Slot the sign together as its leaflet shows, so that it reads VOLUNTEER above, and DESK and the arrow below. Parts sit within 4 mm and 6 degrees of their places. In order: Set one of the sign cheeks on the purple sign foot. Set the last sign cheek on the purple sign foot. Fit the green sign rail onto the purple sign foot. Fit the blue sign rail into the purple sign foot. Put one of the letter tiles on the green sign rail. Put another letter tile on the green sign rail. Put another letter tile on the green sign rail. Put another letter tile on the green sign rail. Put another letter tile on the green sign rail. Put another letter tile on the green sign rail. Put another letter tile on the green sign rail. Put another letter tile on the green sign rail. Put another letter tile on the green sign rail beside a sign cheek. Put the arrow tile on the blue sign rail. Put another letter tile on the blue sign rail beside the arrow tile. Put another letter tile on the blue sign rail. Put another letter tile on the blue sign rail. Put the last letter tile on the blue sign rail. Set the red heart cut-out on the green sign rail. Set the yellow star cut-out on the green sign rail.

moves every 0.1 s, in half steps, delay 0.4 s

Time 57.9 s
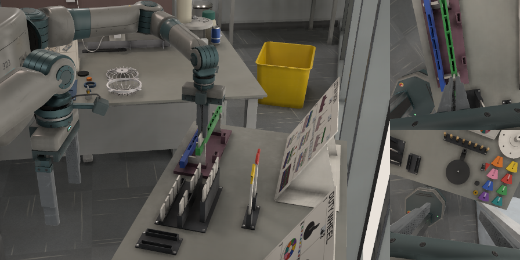C528 R439652460500600500490500400128e387606397 L510702623500600500597500474004e462623692

hold
L499490502
L499478502
L501452498
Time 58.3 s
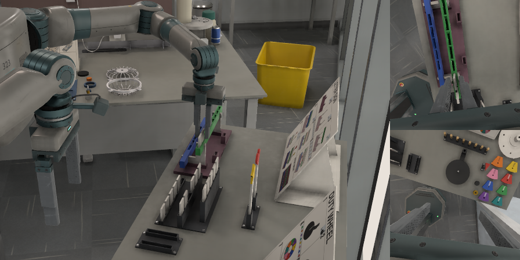C528 R439652460500600500490500400128e387606397 L510702623500600500597500474021e462624692

L501422494
L506418472
L516442441
L525480410
L532516391500500500500e566506407
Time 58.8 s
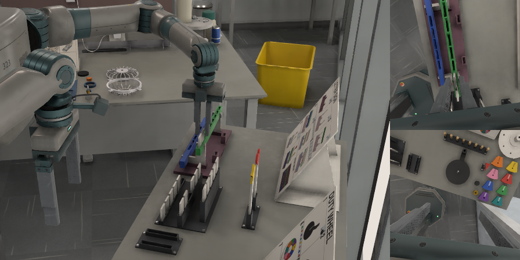C528 R439652460500600500490500400128e387606397 L511698623500600500597500474021e462622692

L533538383e566516398
L533548383e561524394
L530556395
L524570414
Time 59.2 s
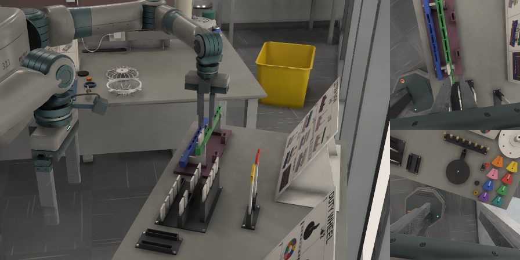C528 R439652460500600500490500400128e387606397 L513690614500600500597500474021e466619687

L516576441
L508570468
L503552488
hold
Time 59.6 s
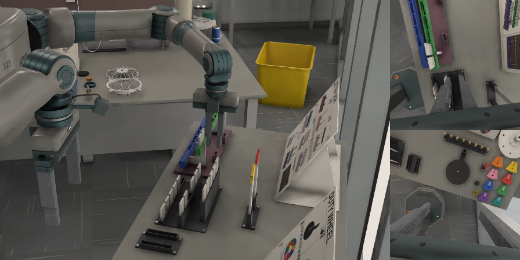C528 R439652460500600500490500400128e387606397 L519698596499600501597501474021e476622671

L497512501
hold
hold
hold
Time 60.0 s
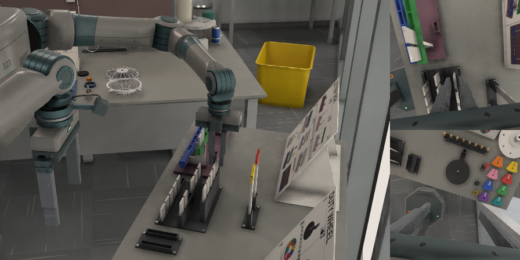C528 R439652460500600500490500400128e387606397 L521708590500600501597501474021e479628663

L499498502498500499479
hold
hold
L497498501500500500500
L497496501
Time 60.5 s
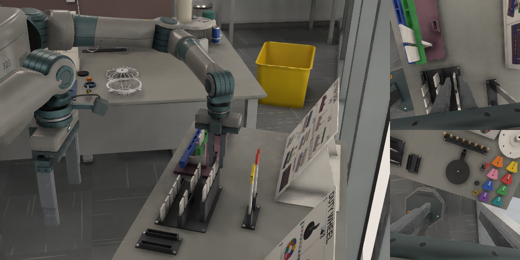C528 R439652460500600500490500400128e387606397 L521709590500600500597500474021e479629663

L497482501
L498462504
L498426505
L497398512
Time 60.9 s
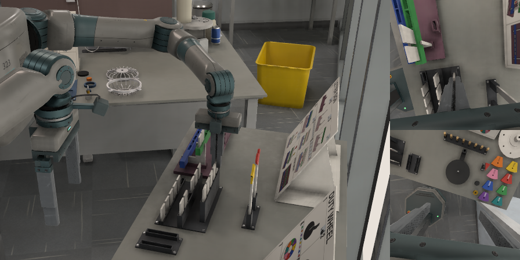C528 R439652460500600500490500400128e387606397 L521709590500600500597500474004e479629664

L492386536e493436530
Re504502500 L485394566
L480414598
L475436623
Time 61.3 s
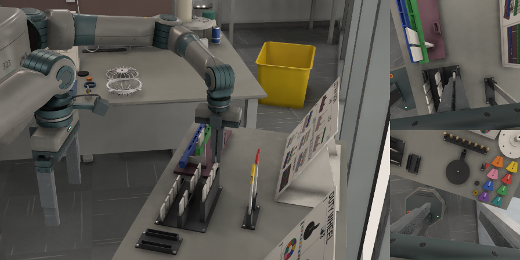C528 R439652460500600500490500400128e387606397 L521703590500600500597500474004e479627664

L472452634
L472462639
L474474635
L475498627
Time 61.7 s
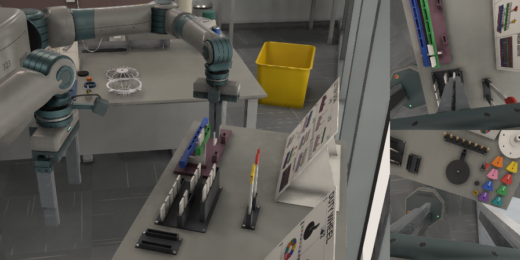C528 R439652460500600500490500400128e387606397 L519687600501600500597499474004e476617672

L479536596
L485568561
L493578530
L496570514
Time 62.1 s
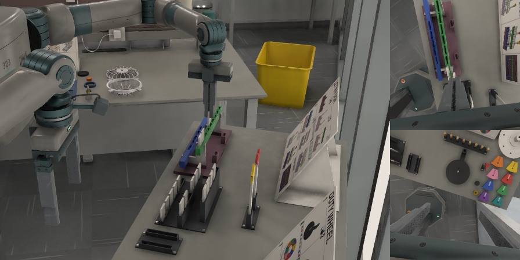C528 R439652460500600500490500400128e387606397 L515681622501600500597499474004e465614689

L498546504
hold
hold
hold
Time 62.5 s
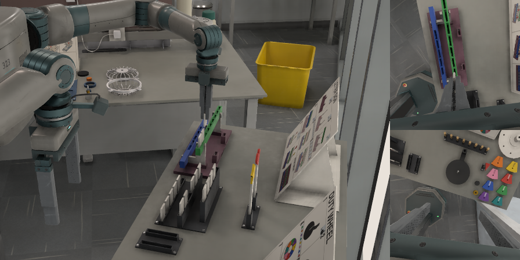C528 R439652461500600500490500400128e387606397 L513691632500600500597500474004e458618696

hold
hold
hold
hold
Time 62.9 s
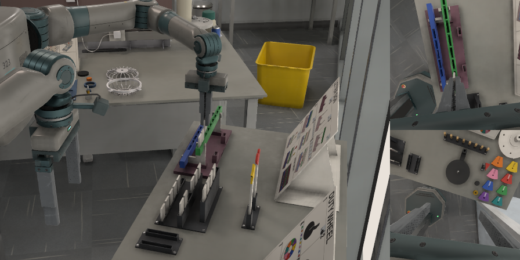C528 R439652460500600500490500400128e387606397 L513695632500600500597500474004e457621697

L498496499
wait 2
L498506499
L498516499
L498522499
L499520502
L499518502
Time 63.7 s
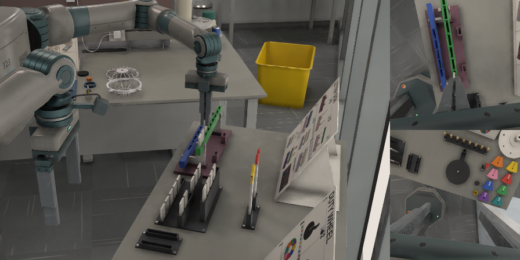C528 R439652460500600500490500400128e387606397 L513695632500600500597500474004e458621697

L497520501
L497520501
L498516499
L498510499
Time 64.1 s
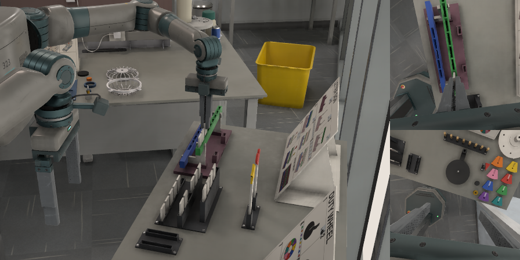C528 R439652460500600500490500400128e387606397 L513698632500600500597500474004e458622696

hold
L497500501
hold
hold
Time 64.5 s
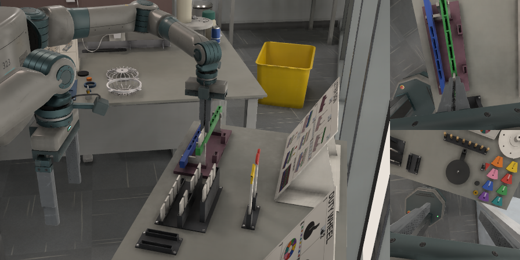C528 R439652460500600500490500400128e387606397 L513701632500600500597500474004e458624696

L499498502500500500517
hold
hold
hold
L497488501e503492497
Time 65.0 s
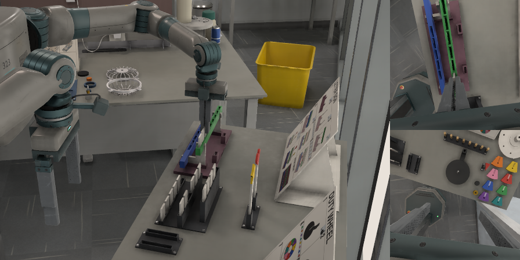C528 R439652460500600500490500400128e387606397 L513702632500600500597500474004e458624696

L497472501e503484499
L497446492e506472496
L498418475e514464489
L497418444e533466467
L496442408e549480445
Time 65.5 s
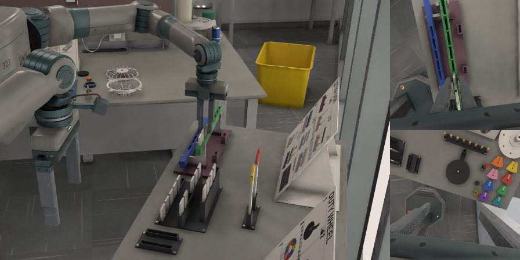C528 R439652460500600500490500400128e387606397 L513701632500600500597500474021e458624696

L494478379e563496423
L492504362e571508407
L492516358e570514398
L493518356e569514391
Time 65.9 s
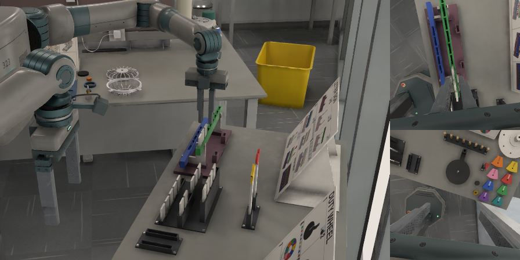C528 R439652461500600500490500400128e387606397 L513690627500600500597500474021e459619695

Re500498500 L493518356e563516386
L493520356e559518380
Re502492501 L493518356e553516379
L491522355e547514377
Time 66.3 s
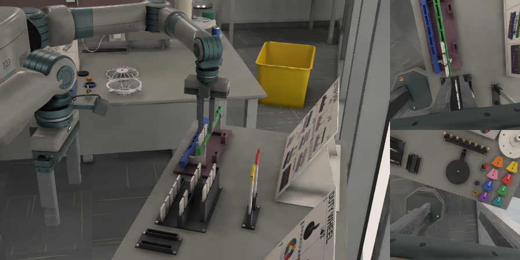C528 R439652460500600500490500400128e387606397 L512690606500600500597500474021e470619682

L493522356
L495520357
L494530368
L493552389
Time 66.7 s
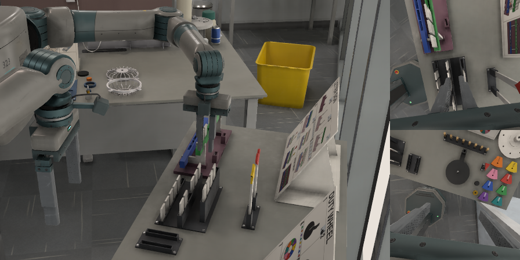C528 R439652460500600500490500400128e387605397 L512693583500600501597501474021e479621664

L494566421
L496570456
L498554481
L497532497
